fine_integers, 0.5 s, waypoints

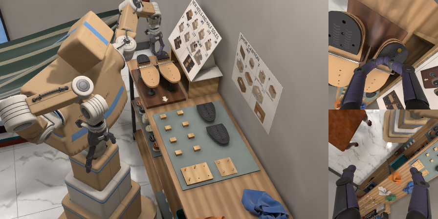R 279 -240 500, 0 0 -100, 0 100 0, 126, tips 0 -74 146, 0 74 147. L -65 727 168, 18 -3 -98, 19 98 1, 0, tips 0 8 146, 0 -4 144. Base. Camera 897 -883 1619, -35 61 -72, 86 51 1
27870,-24024,49987,1,-31400,9,12610,0,-7443,14610,0,7371,14671,-6504,72735,16802,2901,29438,-152,0,0,783,14566,0,-449,14383,0,0,0

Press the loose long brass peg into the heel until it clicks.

27845,-23648,50066,1,-31402,58,12610,0,-7436,14613,0,7360,14675,-4568,70891,17959,2919,29423,-162,60,0,1198,14541,0,-1021,14512,1,4,2
